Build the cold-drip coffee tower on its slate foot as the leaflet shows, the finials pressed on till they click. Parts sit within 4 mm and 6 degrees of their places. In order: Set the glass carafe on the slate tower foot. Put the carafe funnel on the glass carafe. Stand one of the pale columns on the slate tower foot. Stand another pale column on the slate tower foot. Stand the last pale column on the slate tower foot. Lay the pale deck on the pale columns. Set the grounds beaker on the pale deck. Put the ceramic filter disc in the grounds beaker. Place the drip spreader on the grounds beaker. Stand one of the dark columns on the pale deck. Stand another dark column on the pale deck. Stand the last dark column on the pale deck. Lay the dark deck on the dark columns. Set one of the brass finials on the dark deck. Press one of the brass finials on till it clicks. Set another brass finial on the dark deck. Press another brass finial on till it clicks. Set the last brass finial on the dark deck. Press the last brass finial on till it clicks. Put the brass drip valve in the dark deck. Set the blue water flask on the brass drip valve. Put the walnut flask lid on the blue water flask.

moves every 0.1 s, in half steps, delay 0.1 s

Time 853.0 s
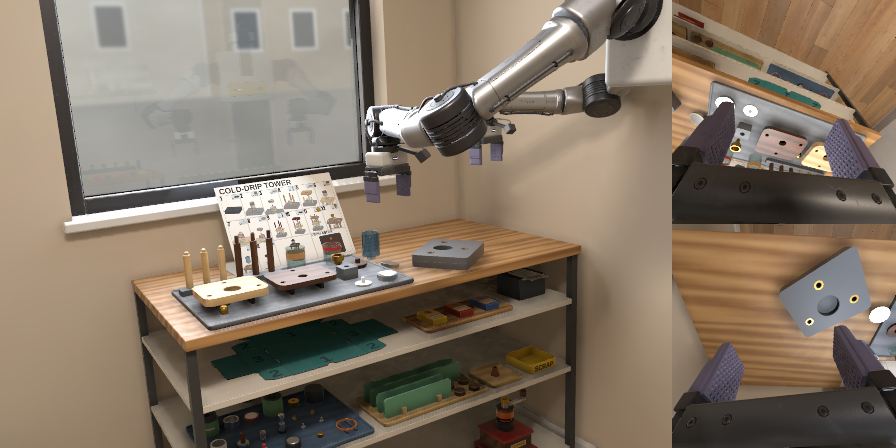C512 R612563734500600500425500434094e692518718 L528567625500600500425500434094e553519548

hold
Re501492506
Re502478514
Re502468519
Re502464519
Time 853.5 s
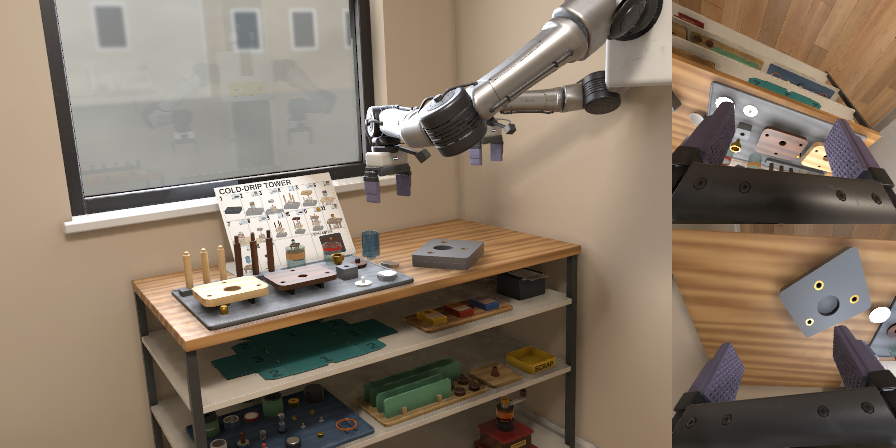C512 R612563734500600500425500434094e693516720 L528567625500600500425500434094e553519548

Re502464519 L500500500500500500483
R502508488496500500500e502474514 L498500505500502500500
R503520472491502500500e502496504 L497496512500504500500
R505528461489504500500 L492490527500506500500
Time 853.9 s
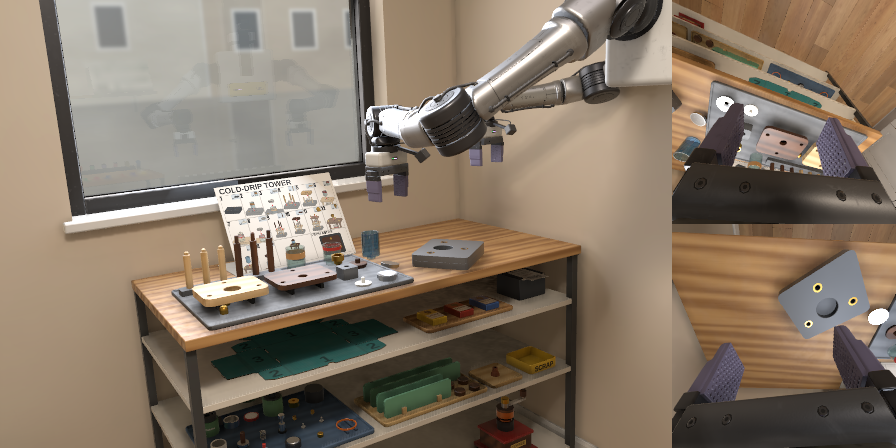C512 R612565733500600498425499434094e693509723 L527567626500600500424500434077e553519548

R504532455487504501500 L488484542500510500500
R505542441480504500500 L482480560500516500500
R508554423476506500500 L478476575500520500500
R509562409474508500500 L474472585500522500500
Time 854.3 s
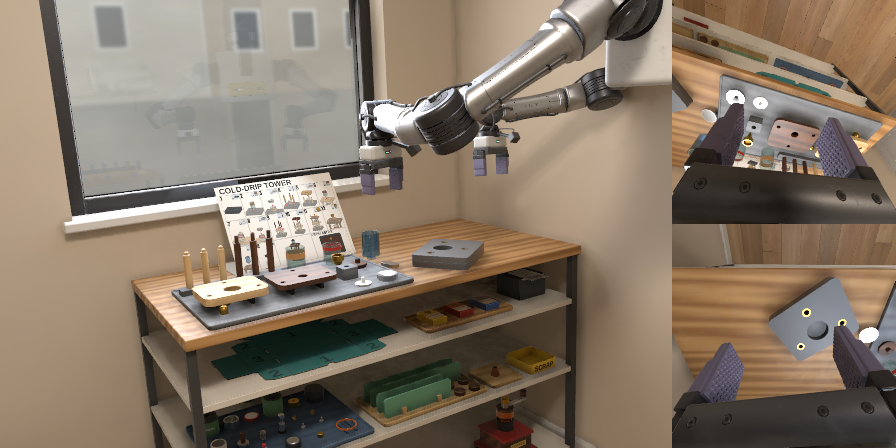C512 R614573721500599485423491437094e694513721 L524564637500600500419500442077e552519557

R511562404472508501500 L475470587500524500500
R512562401471508499500 L475470587501524502500
R513560403471508499500 L476470585501524502500
R513558403471510497500 L478474575500520500500
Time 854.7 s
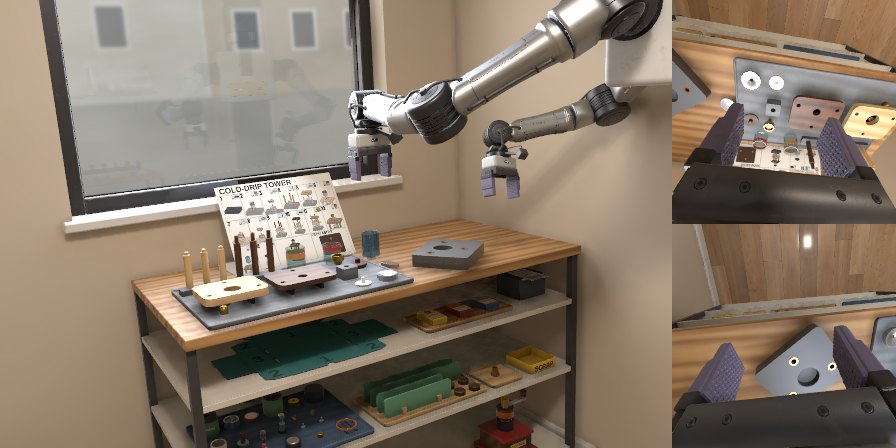C512 R616586700499594466419479445094e696524715 L519557655500600500410500457077e550516578

R514556400469510498500 L481478563500516500500
R513554399470510500500 L488486542501510502500
R515554400471512497500 L491492525501506502500
R515550398471512497500 L496498511500504500500
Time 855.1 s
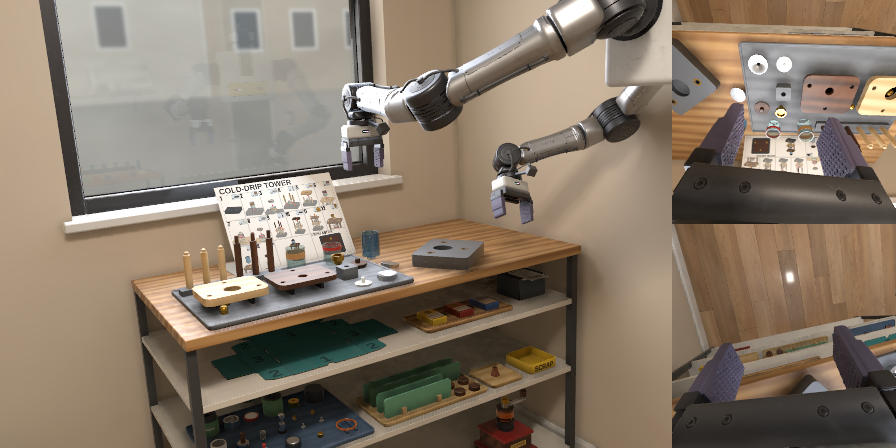C512 R619598679496584446415469458094e699535707 L515553667500600500406500467077e551510593

R516546395471512497500 L500498504
R518542396470514496500 L500500500
R518540396470514496500
R517534399472514495500
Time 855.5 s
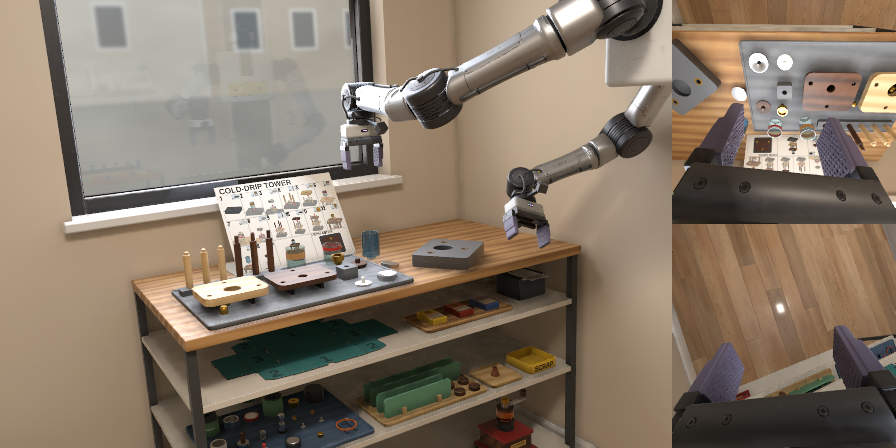C512 R622608656492570429410464474094e701545696 L515553668500600500405500468077e552509596

R518528401473514494500e521540438
R518522416476514495500
R516516430481512495500
R513510435482512495500
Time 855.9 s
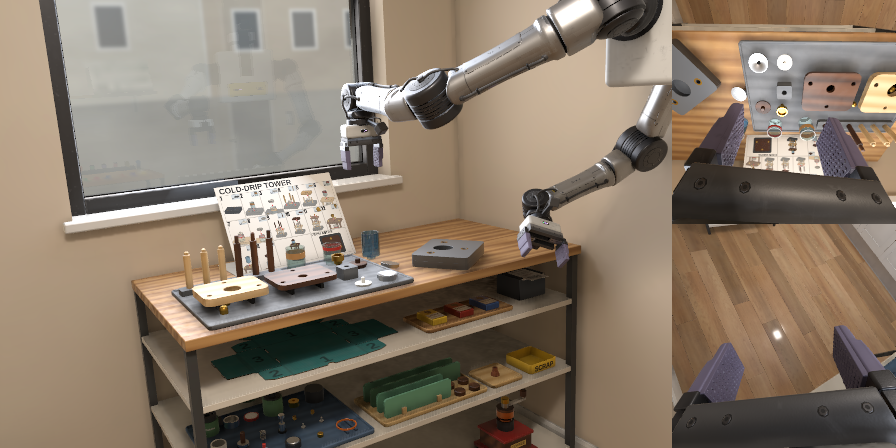C512 R626614636487555418407464491094e706553683 L515553668500600500405500468077e552509595

R514508426480512493500
R521508412476516491500
R523508403473518488500
R525504398470520487500
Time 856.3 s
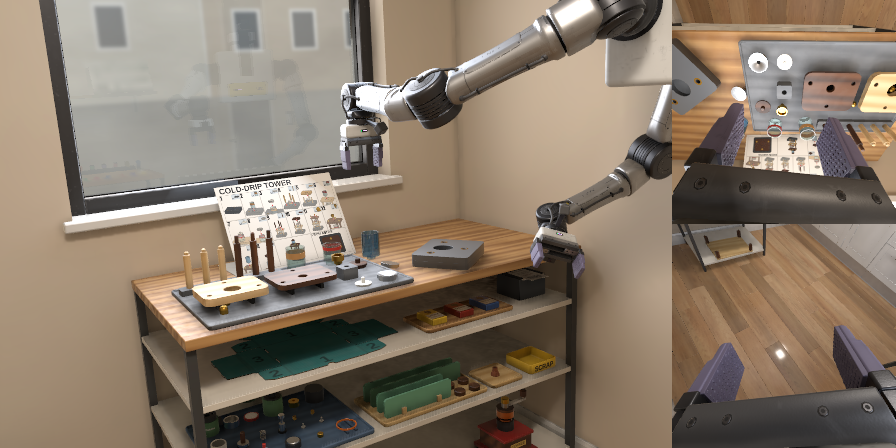C512 R630616619480542412405470506094e710558673 L515553668500600500405500468077e552509595

R523500396470522487500
R525498402472522486500
R524496405473520483500
R522494405473520483500
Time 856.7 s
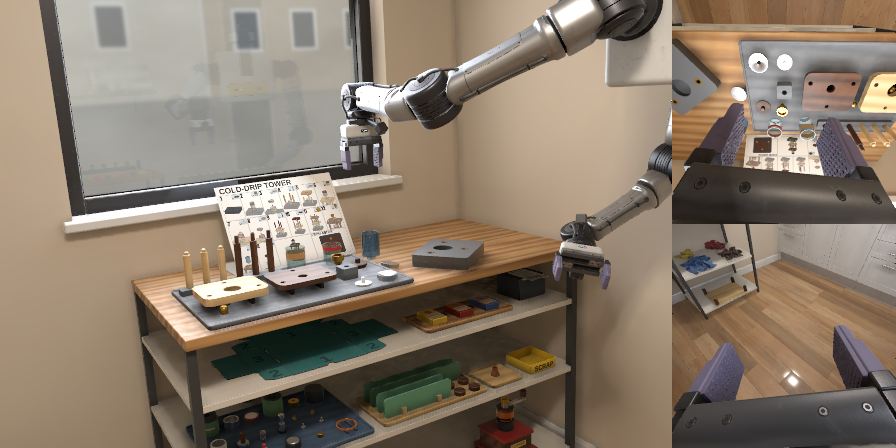C512 R635616597470525408405484527094e717563658 L515553668500600500405500468077e552509595

R522492405473522483500
R523490407473522483500
R525488411472520481500
R524488414474520481500
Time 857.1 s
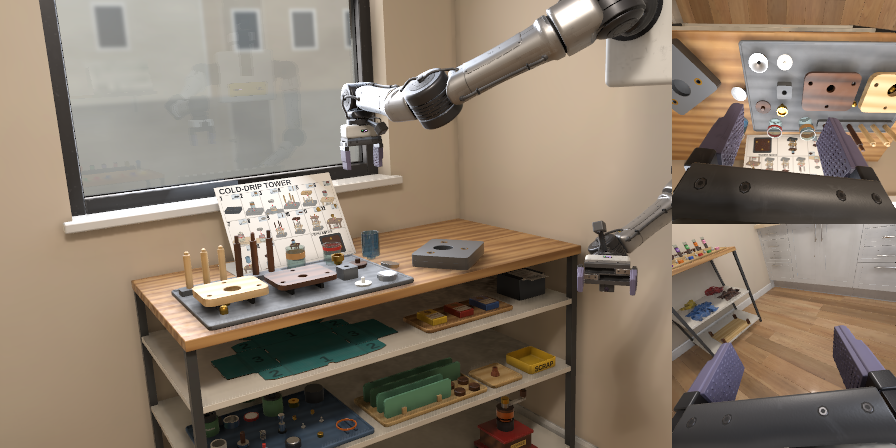C512 R640614577458511410410503543094e724564642 L515553668500600500405500468077e552509595

R524488414474520481500
R524486414474522481500
R522484414474522481500
R521484417474520481500
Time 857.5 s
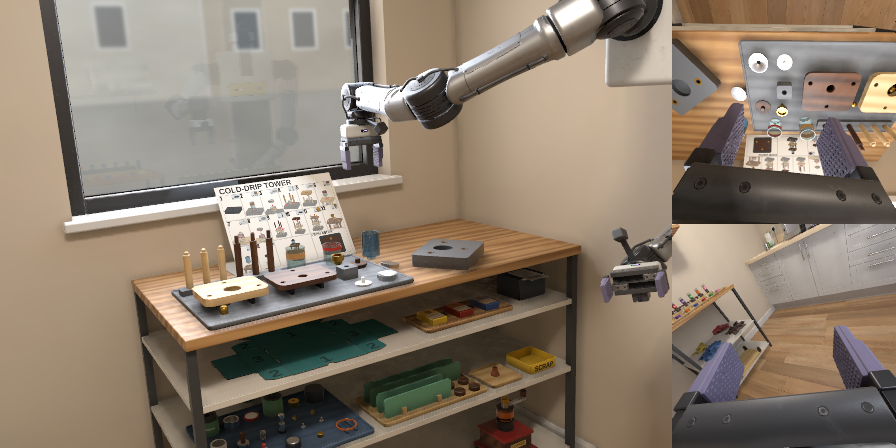C512 R646611556443500418421529555094e731561620 L515553668500600500405500468077e552509595

R521484421477518482500
R517486434480516485500
R514490451486512487500
R512492462489510490500
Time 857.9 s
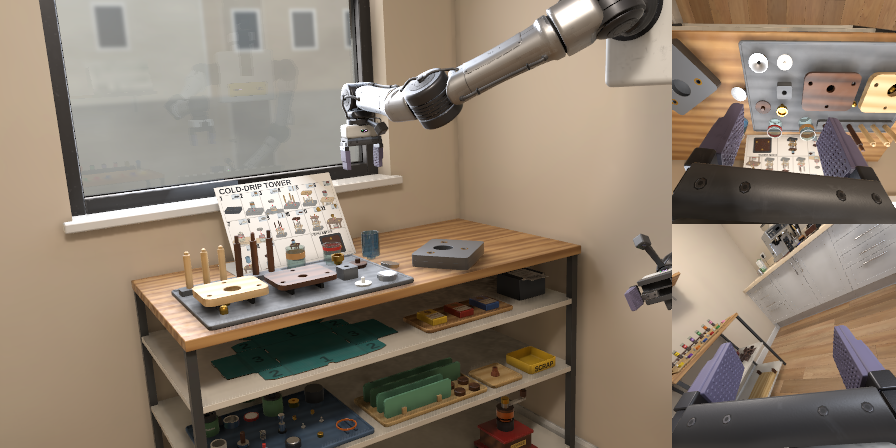C512 R649608542434496425432545558094e733557608 L515553668500600500405500468077e552509595

R510492467490510491500
R507494475491506495500
R502498488497502497500
R500500500
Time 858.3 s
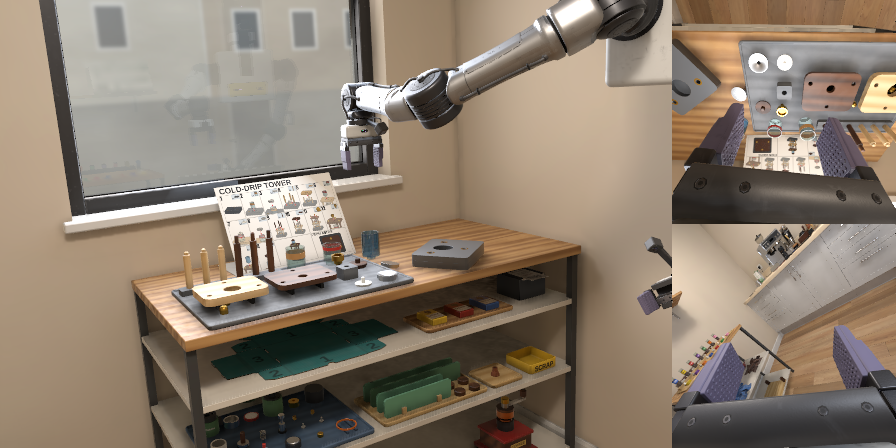C512 R651607536430494429438552558094e734553601 L515553668500600500405500468077e552509595

hold
hold
hold
B501500500
B507498502
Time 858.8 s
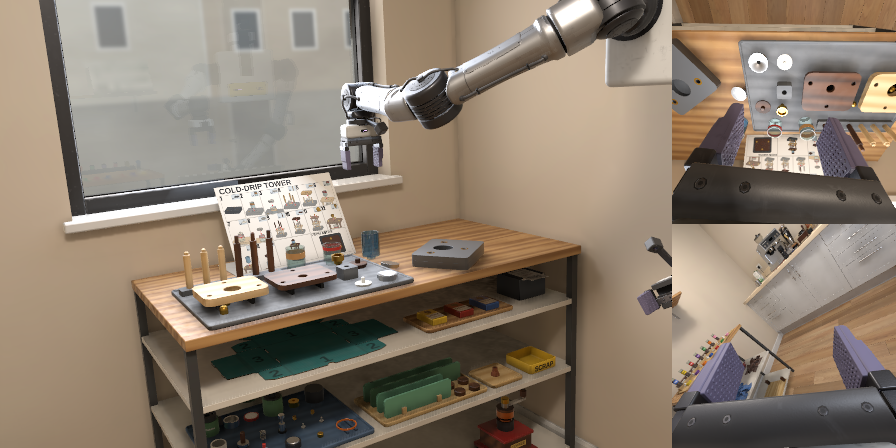C512 R651607536430495429438552558094e734553601 L515553668500600500405500468077e552509595

B516496505
B527494508
B537491510
B545489513
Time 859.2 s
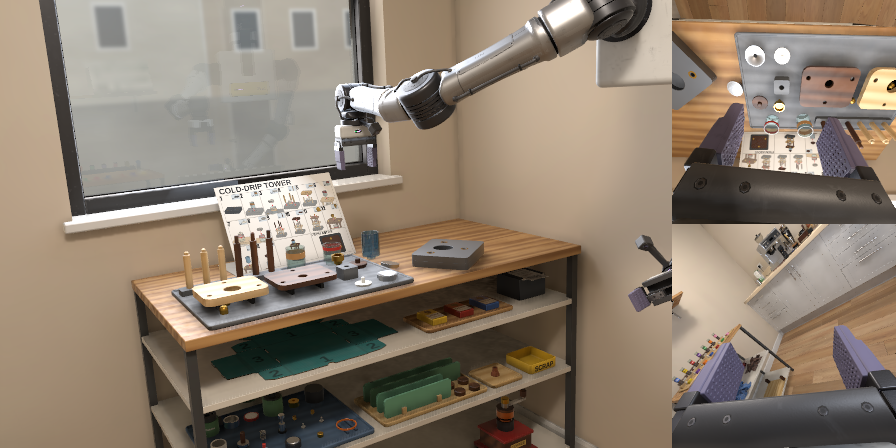C512 R648607543431495428437552557094e731553607 L510553673500600500406500467077e549509599

B552487515
B558485516
B561483517
B563481518
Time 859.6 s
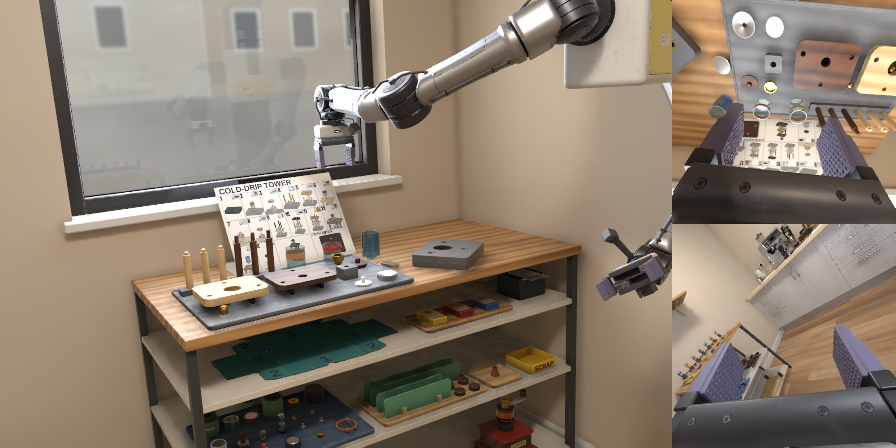C512 R639607563434495425434552554094e720553629 L495553686500600500407500462077e538509614

B564481519
B563480519
B560480518
B556481517
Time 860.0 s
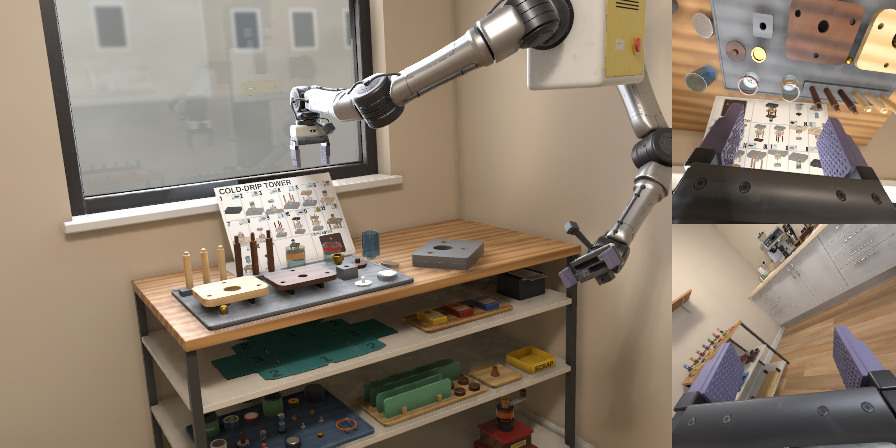C512 R629607587438495421431552550094e705553658 L478553702500600500410500457077e525509632

B550481515
B543483513
B534487510
B525490508
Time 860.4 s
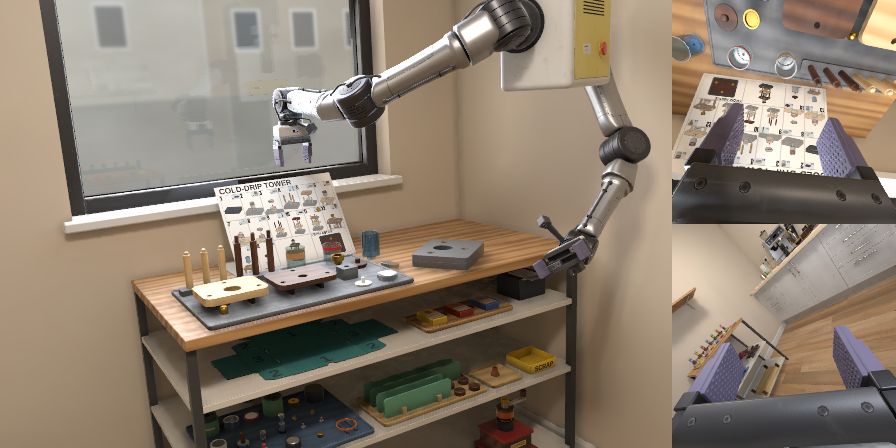C512 R621607606442495419429552547094e694553681 L465553714500600500412500453077e514509647

B516493505
B507497502
hold
hold
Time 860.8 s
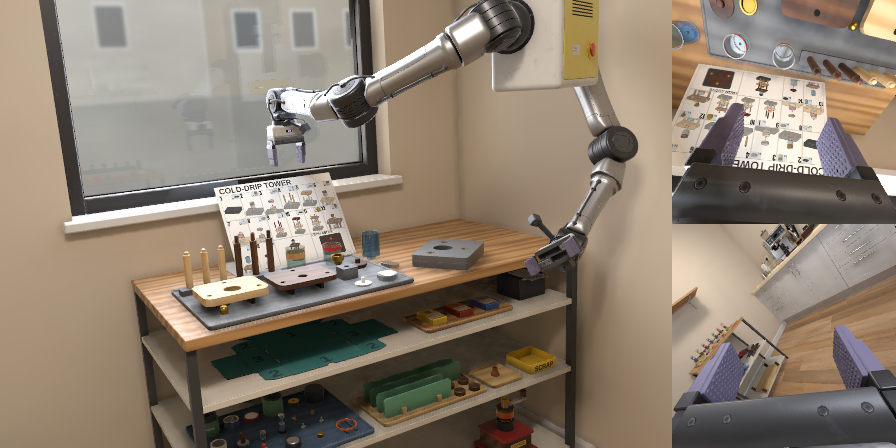C512 R619607611443495418429552546094e689553690 L462553718500600500412500452077e511509652

hold
hold
hold
hold
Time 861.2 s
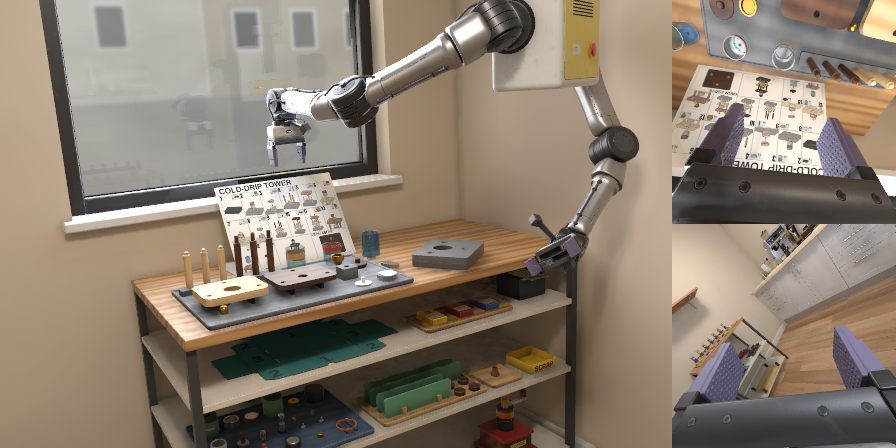C512 R619607611443495418429552546094e689553689 L462553717500600500412500452077e511509652

R500502500 L500502500
R500508500e500508500 L500508500e500508500
R500518500e500518500 L500518500e500518500
R500528500e503528501 L500528500e500528500
R500534500e503538501 L500536500e500536500
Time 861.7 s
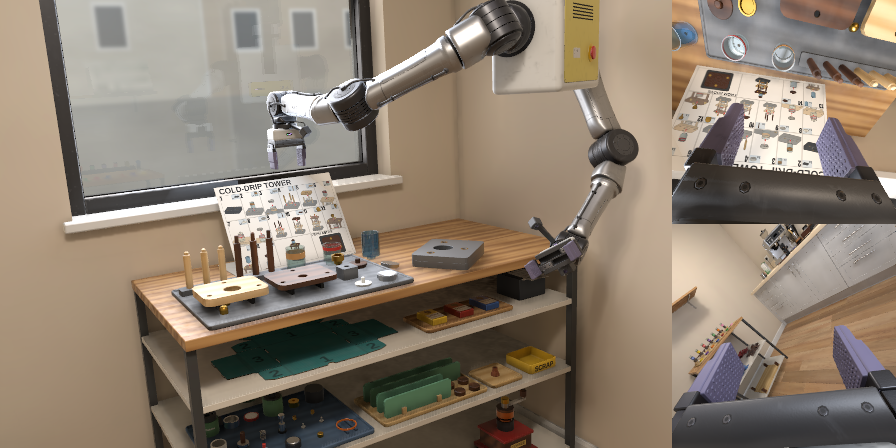C512 R619610611443495418429552546094e689555689 L462556717500600500412500452077e511511652

R500542500e500542500 L500542500e500542500
R502552499e492544497 L500550500e503546501
R500554500e489544496 L500552500e503546501
R498546501e496542500 L500546500e500544500
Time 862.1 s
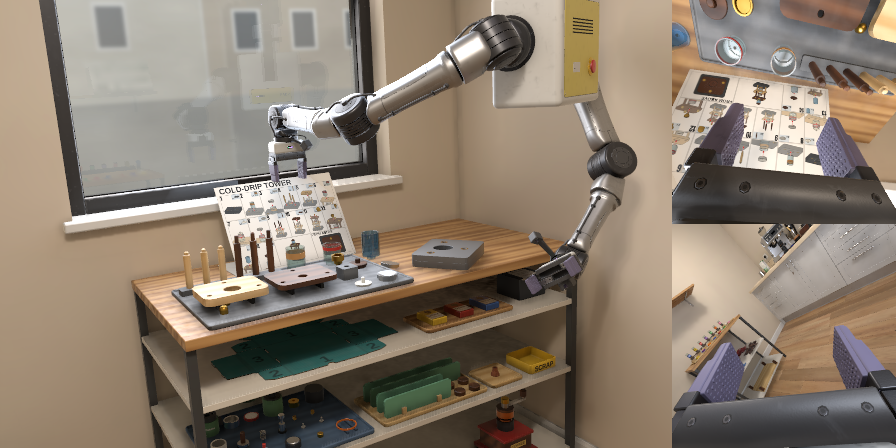C512 R619620611443495418429552546094e688564689 L462566717500600500412500452077e511520652

R500540500e501542502 L500540500e500542500
R500540500e501540502 L500540500e500540500
R500540500e502540499 L500540500e500540500
R500540500e502540499 L500540500e500540500
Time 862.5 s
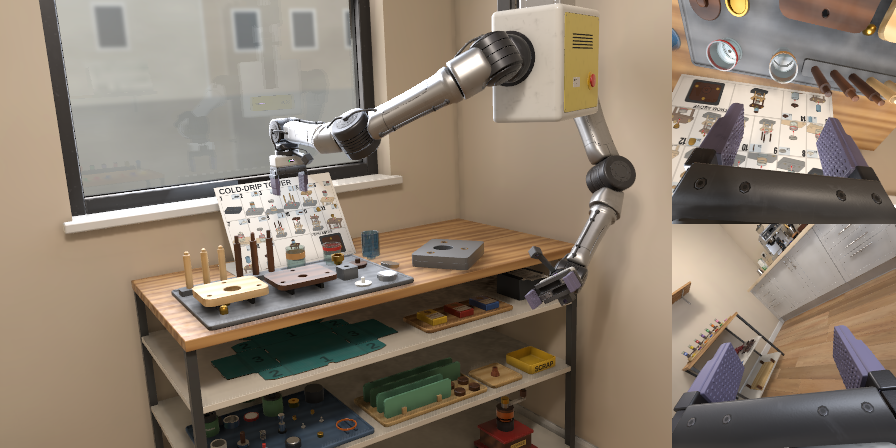C512 R619629611443495418429552546094e688573689 L462575717500600500412500452077e511529652

R500542500e498542501 L500542500e500542500
R500542500e500542500 L500540500e500540500
R500542500e500542500 L500542500e500542500
R500538500e503542501 L500540500e500542500
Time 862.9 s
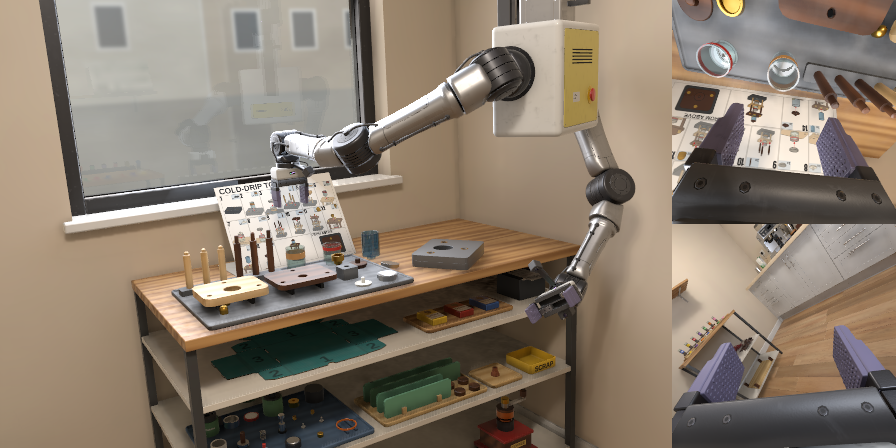C512 R619639611443495418429552546094e688584689 L462585717500600500412500452077e511541652

R500540500e500542500 L500540500e500542500
R500542500e500542500 L500540500e500540500
R500544500e500542500 L500542500e500542500
R500542500e502542499 L500542500e500542500
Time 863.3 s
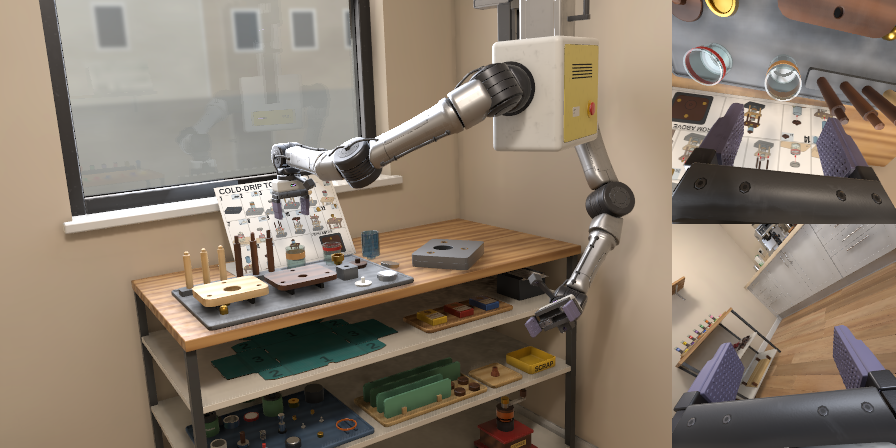C512 R619647611443495418429552546094e688591689 L462593717500600500412500452077e511547652

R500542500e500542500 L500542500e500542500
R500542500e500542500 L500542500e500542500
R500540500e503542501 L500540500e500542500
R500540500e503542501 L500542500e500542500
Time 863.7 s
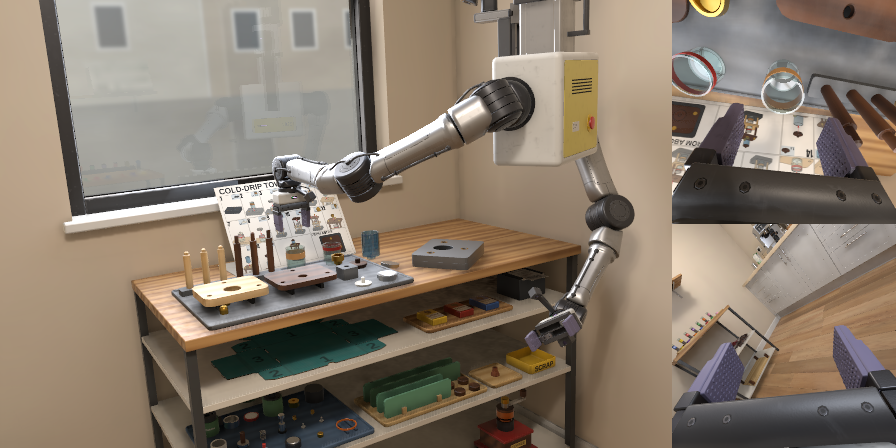C512 R619656611443495418429552546094e688600689 L462602717500600500412500452077e511557652

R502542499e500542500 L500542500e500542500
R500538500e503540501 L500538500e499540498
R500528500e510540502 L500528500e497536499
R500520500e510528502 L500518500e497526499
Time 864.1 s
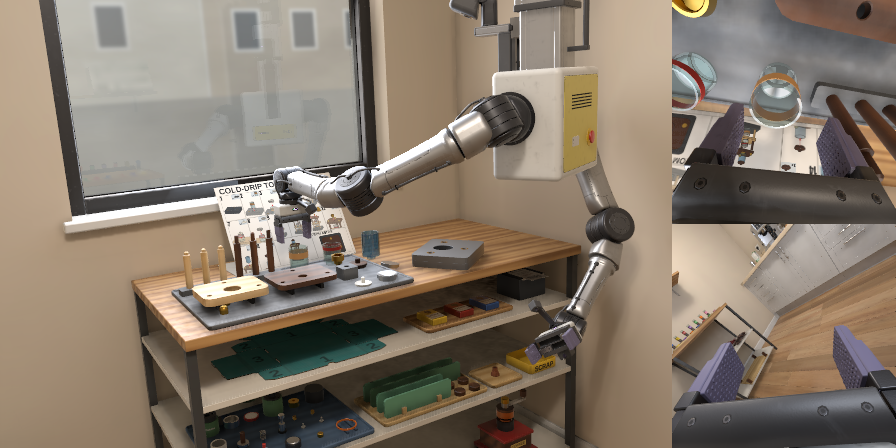C512 R619665611443495418429552546094e688609689 L462611717500600500412500452077e511566652

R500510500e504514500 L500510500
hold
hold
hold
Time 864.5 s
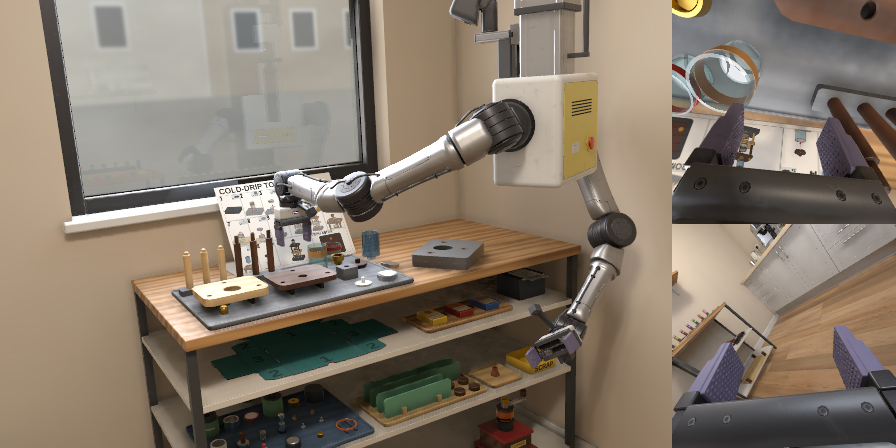C512 R619666611443495418429552546094e690613689 L462612717500600500412500452077e511569652

hold
L503492501
L504482500500504500500
L509476500500510500500
L519476503500516500500
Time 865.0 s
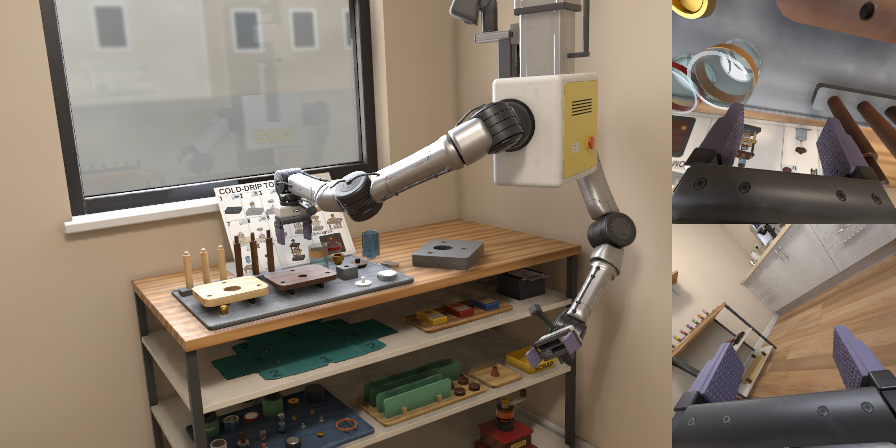C512 R619666611443495418429552546094e689613689 L462610717500600500411500454077e510569651

L528482505500524500500
L535490505500530500500
L538496503500532500500
L539500505500532500500
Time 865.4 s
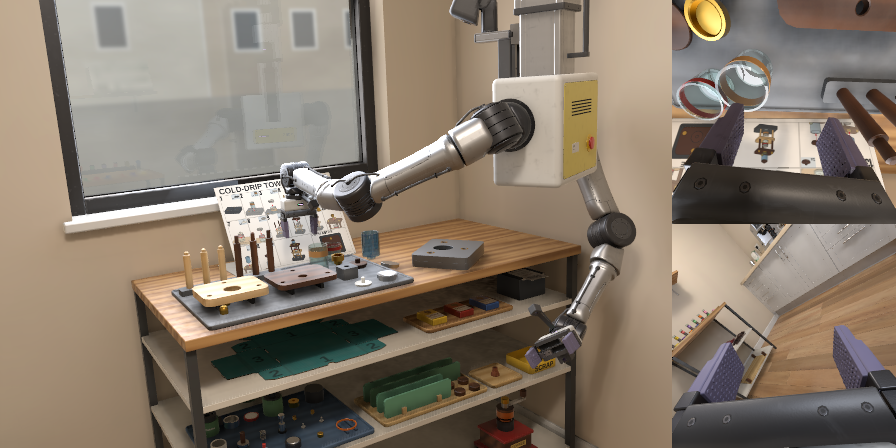C512 R619666611443495418429552546094e689613689 L468607718500600500405500469077e510569649

L537506506499532498500
L535510505499532498500
L530518504500526500500
L523524503500520500500
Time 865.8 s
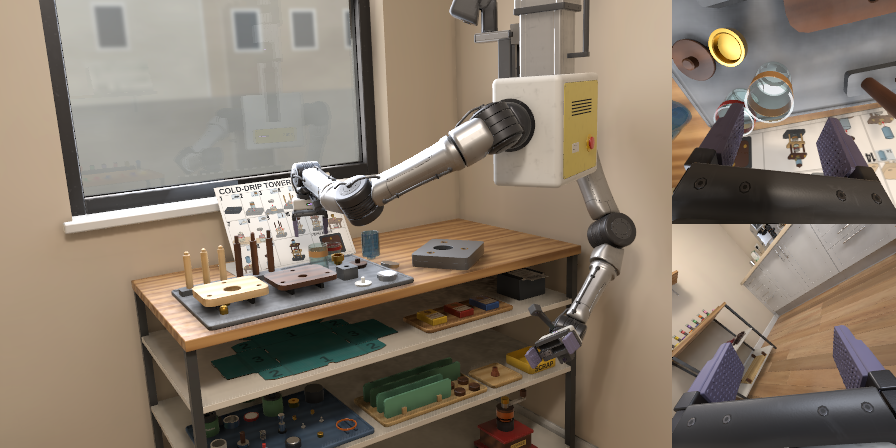C512 R619666611443495418429552546094e689613689 L476607719500600500400500493077e511571646

L513524501500512500500
L507520501
L500512500
L500504500
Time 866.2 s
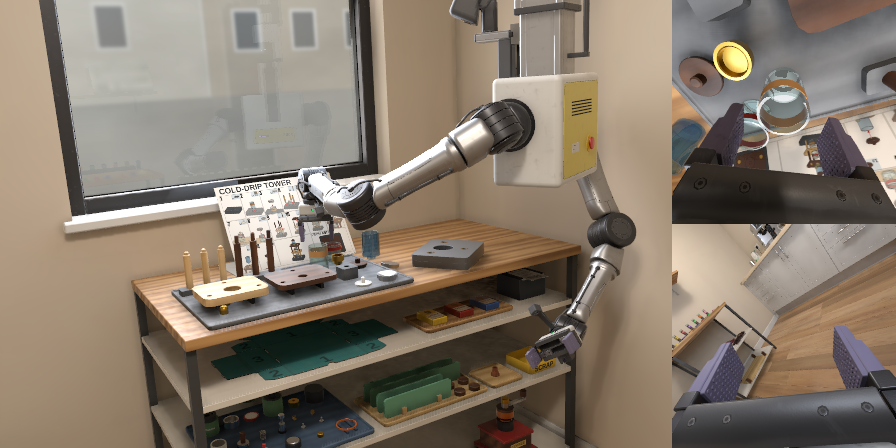C512 R619666611443495418429552546094e689613689 L479613720500600500400500503077e512574645

hold
L500500500
L500502500
L500510500
L500522500
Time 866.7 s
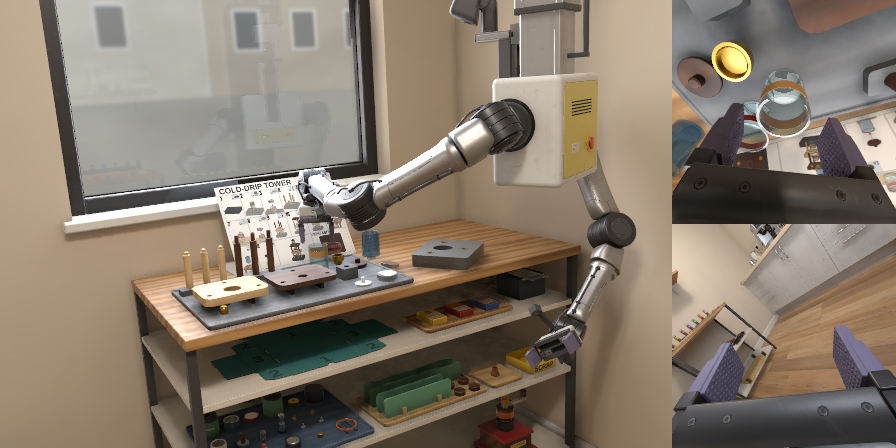C512 R619667611443495418429552546094e689613689 L479613720500600500400500502077e512574645

L500540500500502500500
L501552502
L501546502
L501530502
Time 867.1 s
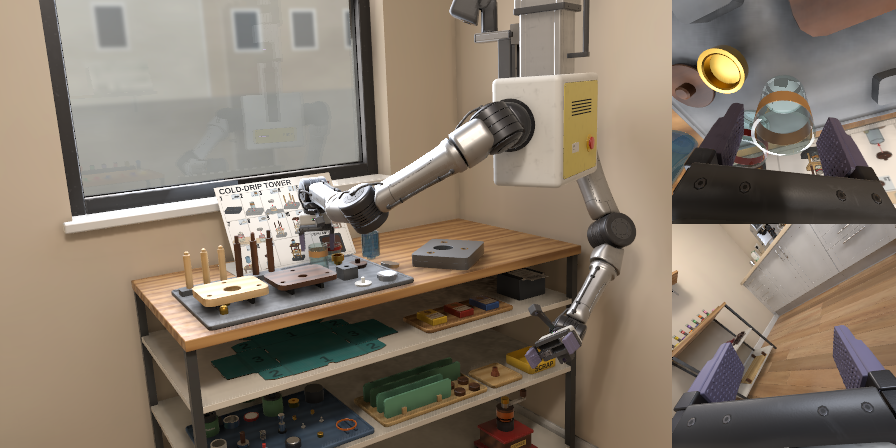C512 R619667611443495418429552546094e689613689 L479621720500600500400500503077e514576645

L500514500
hold
hold
L498500501500500500460
L498500501500500500460
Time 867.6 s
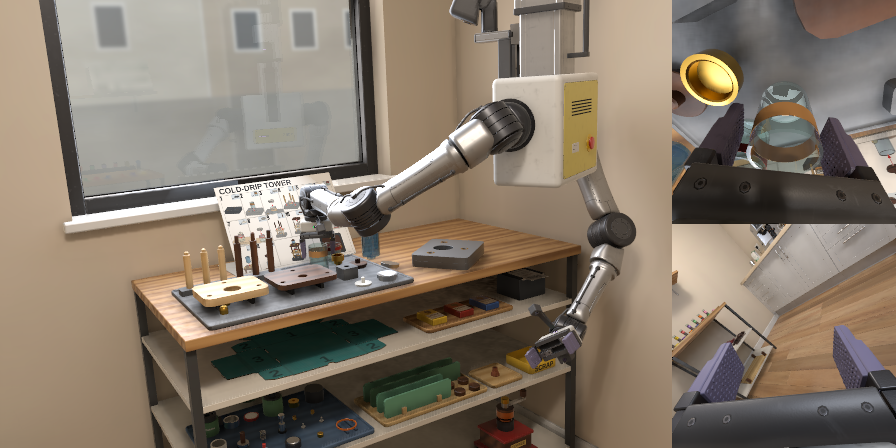C512 R619667611443495418429552546094e689613689 L480625720500600500400500503077e514578646

L500500500500500500460
L500500500500500500460
L499500498500500500460
L499500498500500500490
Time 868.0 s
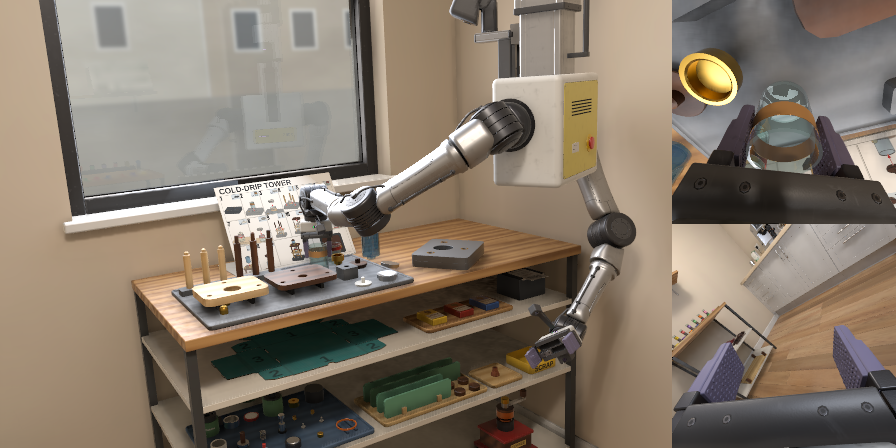C512 R619667611443495418429552546094e689613689 L479625720500600500400500503057e514578646

L500500500500500500490
L500500500500500500490
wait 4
L500490500
L500476500
L500452500
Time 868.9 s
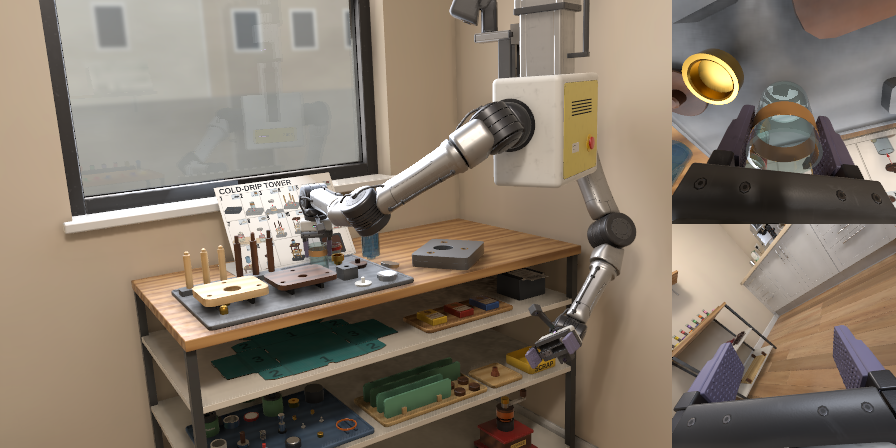C512 R619667611443495418429552546094e689613689 L479623720500600500400500503057e514578646

L501430502
L507408506500502500500
L514398512500506500500e479458507
L528400520500510500500e481456512
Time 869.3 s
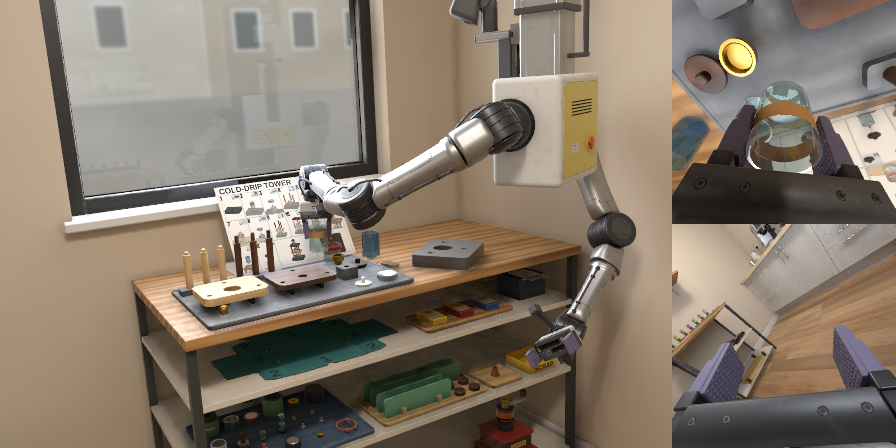C512 R619667611443495418429552546094e689613689 L481607720500600500400500504057e512573645

L541412530499514498500e481450517
L556442539499518498500e483450521
L562468543500520500500e485454522
L555492537500518500500e493472520
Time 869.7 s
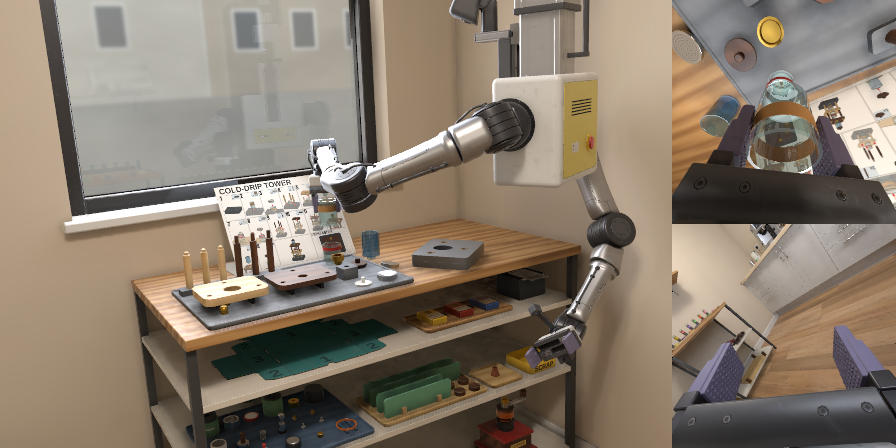C512 R619667611443495418429552546094e689613689 L490591727500600500401500516057e508563649

L543504529499516498500e500488520
L542512526501514497500
L550514526500516500500
L572520526500520500500
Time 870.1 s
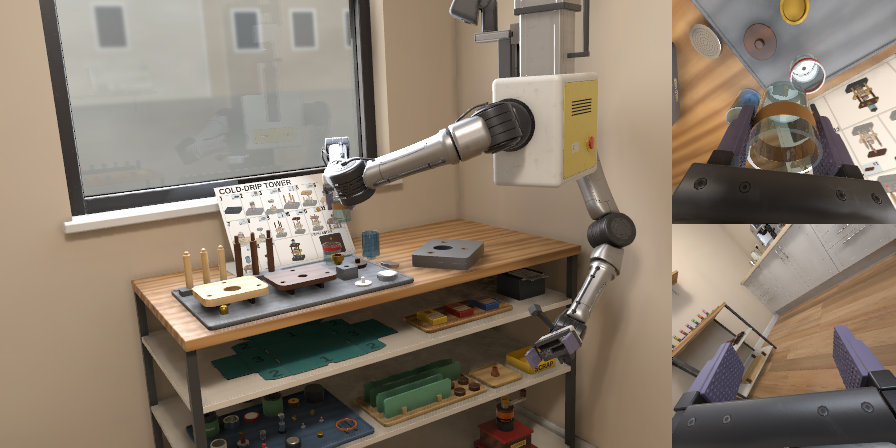C512 R619667611443495418429552546094e689613689 L501592734500600500404500527057e507559653

L590522527500524500500
L602524519500526500500
L607524510500526500500
L608524503500526500500e510512518
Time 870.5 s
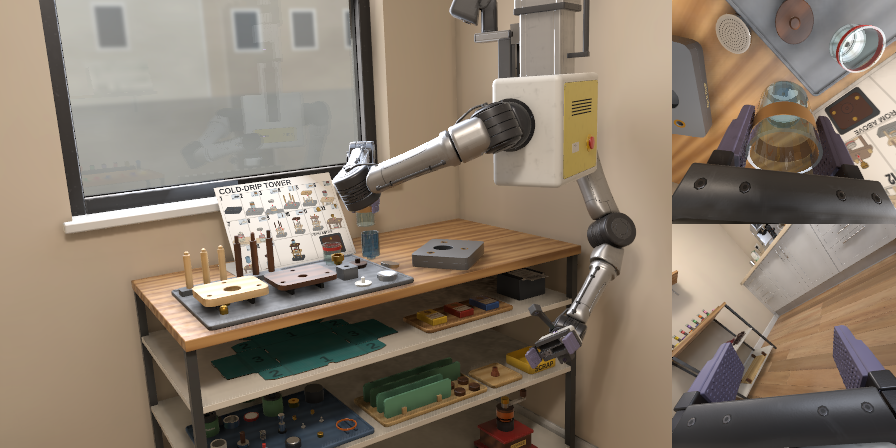C512 R619667611443495418429552546094e689613689 L521597739500600500410500545057e510564658

L610522498500524500500e504496520
L608520493499522498500
L606520487499522498500
L595518487499520498500
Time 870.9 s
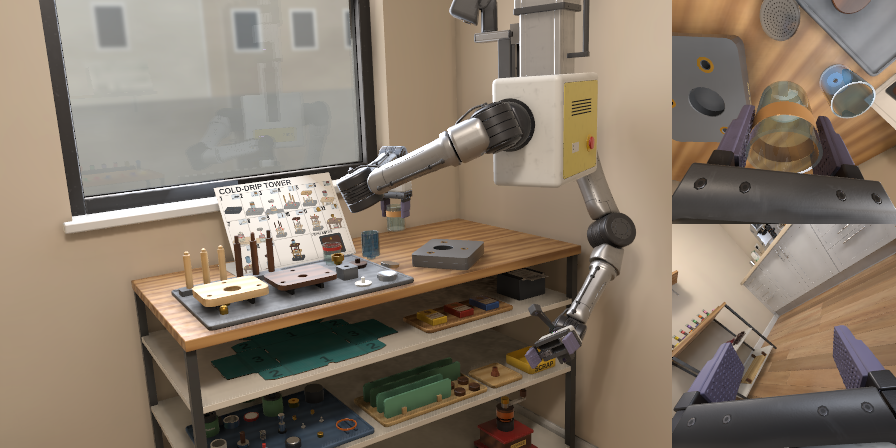C512 R619667611443495418429552546094e689613689 L544602738500600500420500560057e512566663

L578514488500516500500
L559510490500512500500
L546508491502510499500e504496514
L549510492501510497500e499484518
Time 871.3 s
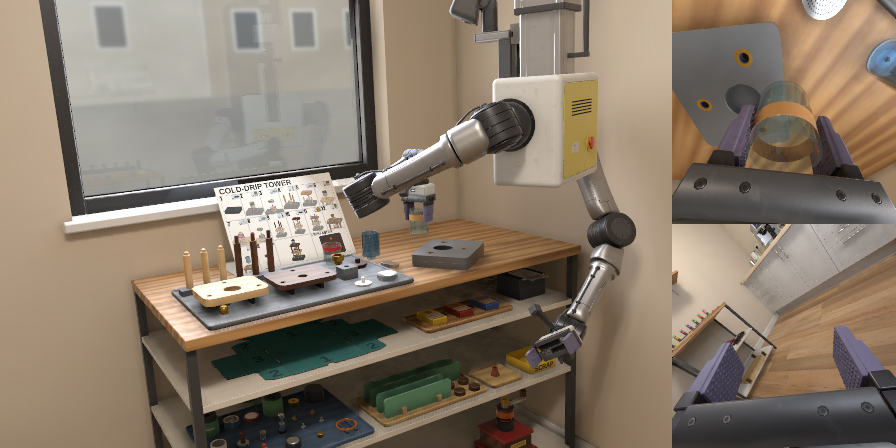C512 R619667611443495418429552546094e689613689 L560605735500600500427500569057e516571667

L554514490499510498500e508496523
L561522489500512500500
R503500501 L562528488500512500500
L542528491500508500500
